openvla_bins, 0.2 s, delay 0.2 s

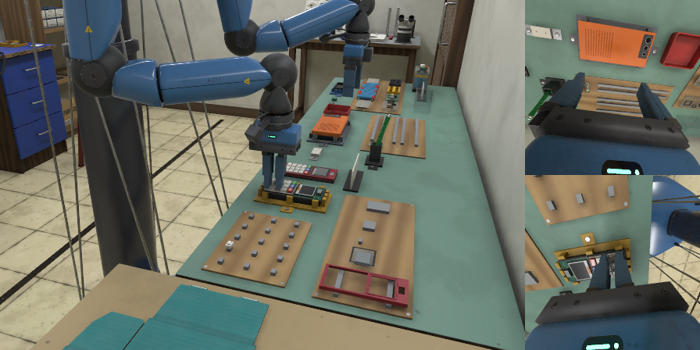R 24 13 924, -2 91 42, -95 -15 27, 14. L 252 -245 1257, -2 91 42, 36 -39 85, 94. Base. Camera 440, 2 -91 -42

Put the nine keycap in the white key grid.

129 125 126 128 128 128 38 128 128 128 128 128 128 255 128 128 128
